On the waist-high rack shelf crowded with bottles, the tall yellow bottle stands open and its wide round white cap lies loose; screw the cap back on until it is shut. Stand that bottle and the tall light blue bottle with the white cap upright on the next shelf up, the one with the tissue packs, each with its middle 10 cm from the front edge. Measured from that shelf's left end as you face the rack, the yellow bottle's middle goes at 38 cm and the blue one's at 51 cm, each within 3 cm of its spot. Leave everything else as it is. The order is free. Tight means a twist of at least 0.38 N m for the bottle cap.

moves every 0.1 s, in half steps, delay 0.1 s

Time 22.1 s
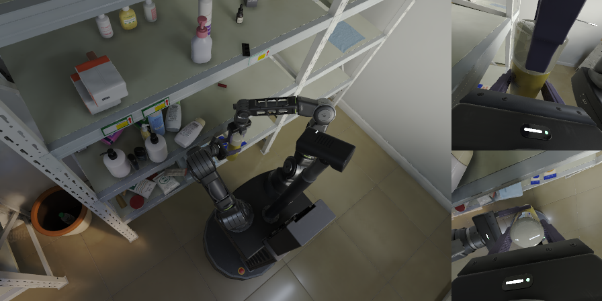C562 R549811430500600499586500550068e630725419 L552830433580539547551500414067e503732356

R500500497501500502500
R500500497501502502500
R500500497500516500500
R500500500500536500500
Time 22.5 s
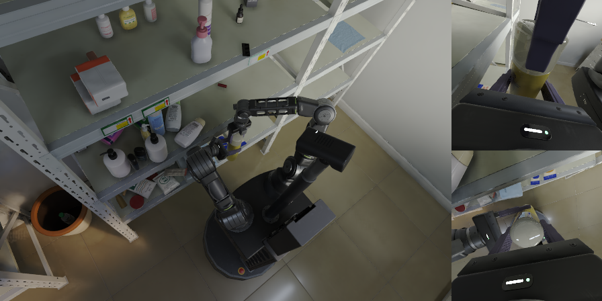C562 R549811430500600500587500549068e630724419 L552830432580539547551500414067e503732356

R500500500500562500500
R500500497501586502500
R500500497501600502500
R500500497500604500500
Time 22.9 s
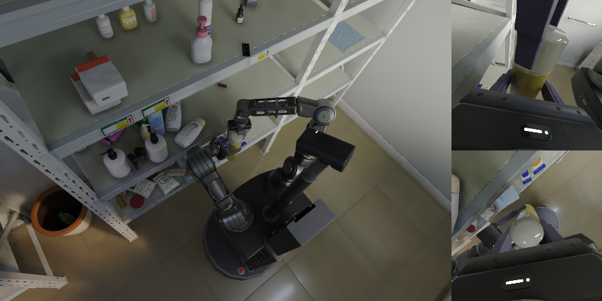C562 R549811431500600500600500507068e630723417 L552830433580539546550500414067e503732356

R500500497500606500500
R500500497498608501500
R500500497498608501500
R500500497498608501500
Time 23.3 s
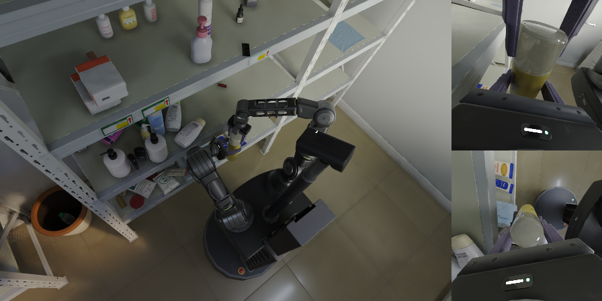C562 R549811431500600500567500425068e629722414 L552830433580539546550499414067e503732356

R499500498498608501500
R499500498498606501500
R500500497498608501500
R500500497500608503500
